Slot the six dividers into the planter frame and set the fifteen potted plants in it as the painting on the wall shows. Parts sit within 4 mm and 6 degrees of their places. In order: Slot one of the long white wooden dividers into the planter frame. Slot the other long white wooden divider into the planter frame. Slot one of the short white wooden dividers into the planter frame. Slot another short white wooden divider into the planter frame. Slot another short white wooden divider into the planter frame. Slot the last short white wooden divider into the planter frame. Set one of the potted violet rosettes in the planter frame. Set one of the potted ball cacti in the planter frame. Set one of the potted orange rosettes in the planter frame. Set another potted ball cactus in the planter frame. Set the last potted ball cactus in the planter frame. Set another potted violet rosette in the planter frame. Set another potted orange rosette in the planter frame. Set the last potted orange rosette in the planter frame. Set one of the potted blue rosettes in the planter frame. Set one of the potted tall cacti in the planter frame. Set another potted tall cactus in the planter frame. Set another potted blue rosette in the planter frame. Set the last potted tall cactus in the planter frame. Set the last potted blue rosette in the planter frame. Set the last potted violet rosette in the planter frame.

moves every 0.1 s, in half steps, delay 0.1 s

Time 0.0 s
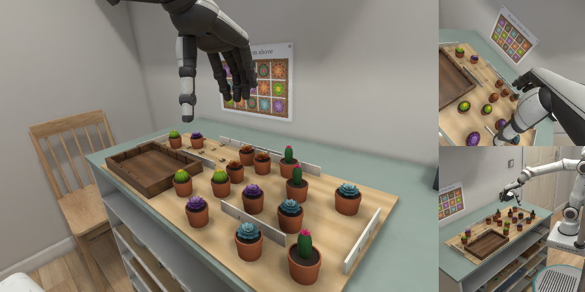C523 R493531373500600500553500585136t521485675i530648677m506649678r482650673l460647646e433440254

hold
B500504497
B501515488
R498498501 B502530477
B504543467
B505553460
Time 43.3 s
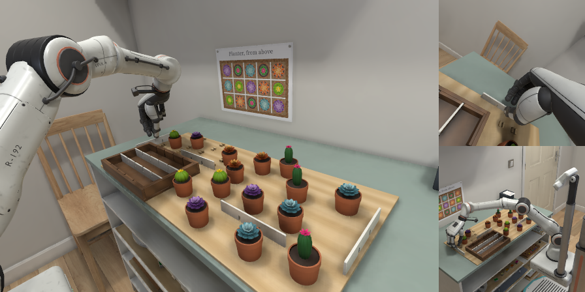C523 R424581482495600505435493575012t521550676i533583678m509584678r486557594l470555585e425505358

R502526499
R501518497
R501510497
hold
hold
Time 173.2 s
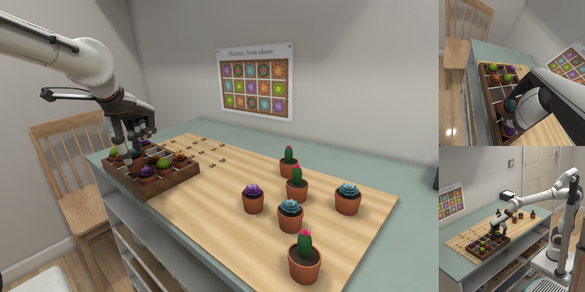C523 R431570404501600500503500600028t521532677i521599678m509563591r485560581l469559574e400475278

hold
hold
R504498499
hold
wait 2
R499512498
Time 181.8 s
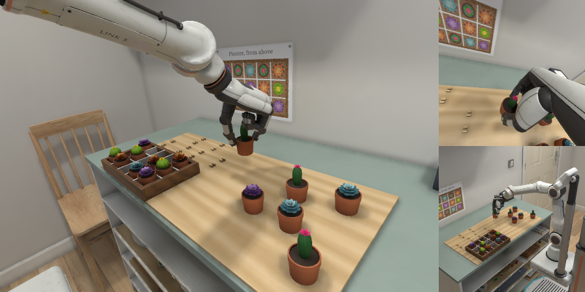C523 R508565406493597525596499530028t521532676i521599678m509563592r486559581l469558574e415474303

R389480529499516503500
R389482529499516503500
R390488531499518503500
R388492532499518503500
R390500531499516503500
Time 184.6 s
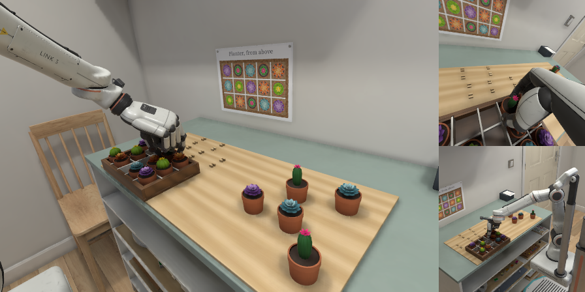C523 R452579422501597525600499497028t521532676i521599678m509563592r485560581l469558574e408475308

hold
R501502497
hold
Rt499504499i501495499
R501504497t500501500i500498500
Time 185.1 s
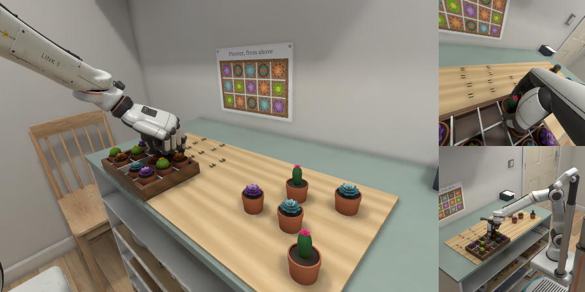C523 R452580422501597526600500498028t521532676i521599678m509563592r485560581l469558574e408475309

Rt500499500i500501500
Rt500499500i500502500
R499502498t500498500i500502500
R499500498t500497500i500502500
R501494497t500493500i500507500m500500502r500499502l500499502
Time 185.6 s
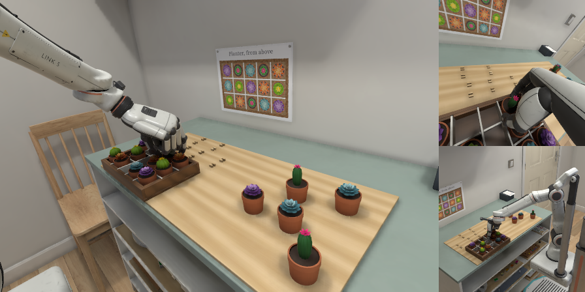C523 R452580422501597526600500498030t521531676i521601678m509563592r485560581l469558574e408475309

R503478497t500487500i500514499m500499507
R506456494t500486500i500515499m500500509r501496505l502496505
R518432485500496500500t500493500i500509500m500500508r500499509l501499507
R534422476500494500500i500502500m500500506r500500507l501500506
R555428464500490500500r500501505l500501504
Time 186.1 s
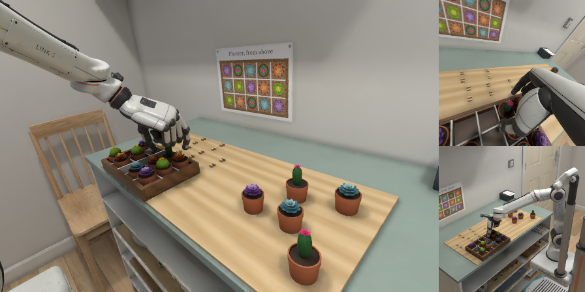C523 R454571421501597526600499498053t521516676i521617678m509562601r486556588l470555580e407474304

R573444454500488500500i500499500r500500503l501500502
R585464446500486500500l501500502
R586480443500486500500m500500501
R588488443500486500500
R588490443499486498500
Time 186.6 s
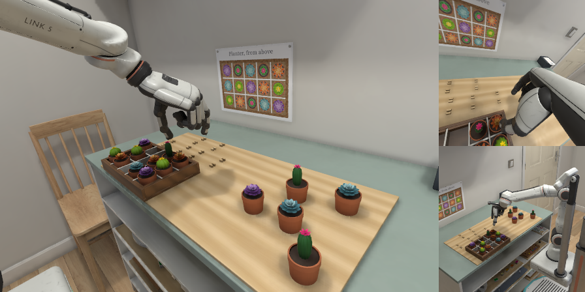C523 R473559409497597525599500510052t521516676i521616678m509562605r486557594l470556584e405473291

R590492442499486498500
R588494443501486497500
R592494441501486497500
R590492442499486498500
R590492442499486498500
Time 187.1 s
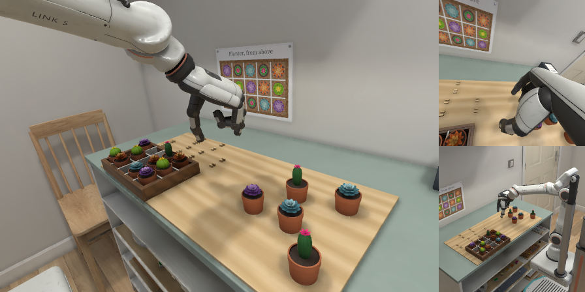C523 R497556394493597525597500525052t521516676i521616678m509562605r486557594l470556585e403473290

R590492442499486498500
R590494442499484498500
R588496443499484498500
R588502443501486497500
R583512446501486497500
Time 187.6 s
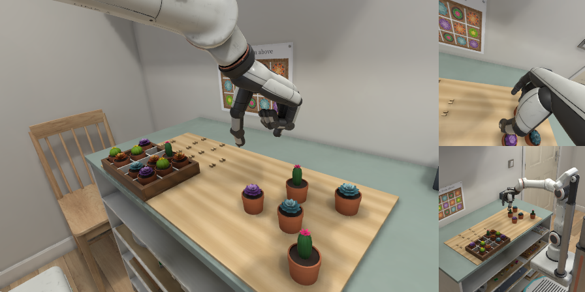C523 R521555379489597523592501539052t521516676i521616678m509562605r486557594l470556585e411474296

R569528455499488498500
R550540466499492498500
R527542480
R511536490
R501520497499500498500
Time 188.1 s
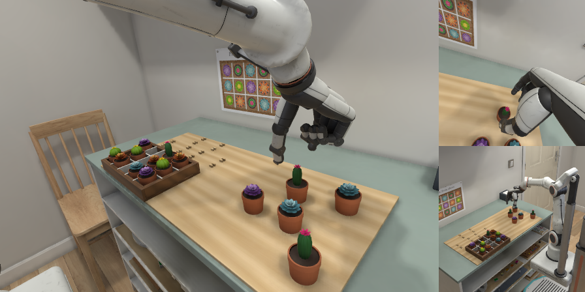C523 R537563368487597523588501547052t521516676i521616678m509562605r486557594l470556585e424476299

hold
hold
hold
hold
R498500501
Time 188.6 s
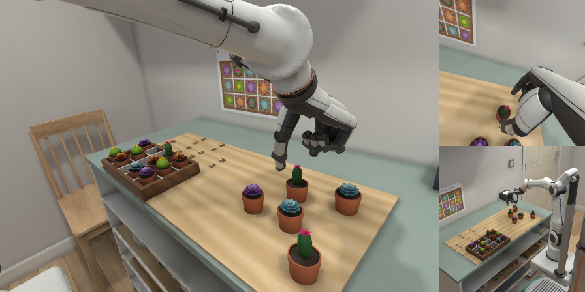C523 R538565368488597522588500547052t521516676i521616678m509562605r486557594l470556585e425476300

R496500501
hold
hold
hold
R499518498t500506500i500495500
R499542498
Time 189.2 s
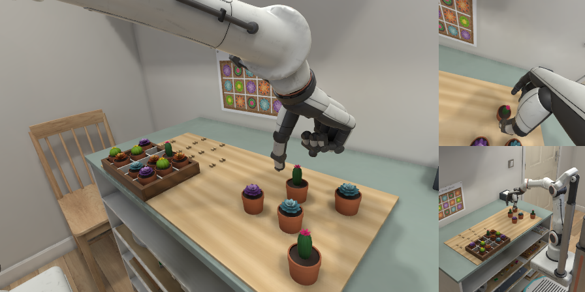C523 R537566369488597522588500547052t521516676i521616678m509562605r486557594l470556585e425476300

R499560498i500495500
R499560498t500504500i500495500
R497552499i500495500
R499536498t500504500i500496500
R499518498t500504500i500496500
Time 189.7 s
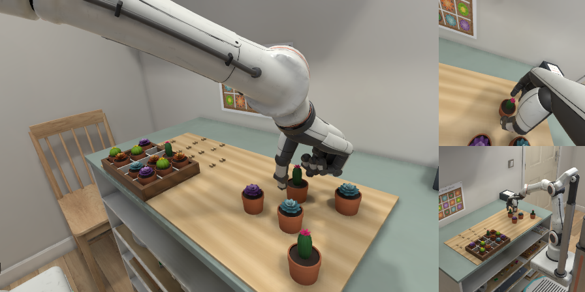C523 R537579368487597522588500547040t521524676i521608678m509562605r486557594l470556585e429477301

Rt500504500i500496500
Rt500504500i500496500
Rt500504500i500496500
Rt500504500i500496500
Rt500504500i500496500
